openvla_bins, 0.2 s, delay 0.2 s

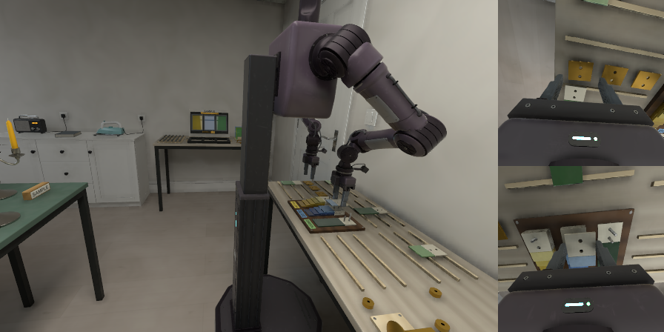R 389 150 973, -4 96 28, 16 29 -94, 55. L 356 53 1340, -4 96 28, 24 28 -93, 69. Base. Camera 478, 4 -96 -28

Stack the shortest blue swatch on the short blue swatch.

128 130 128 128 128 128 104 128 128 127 128 128 128 160 128 128 128
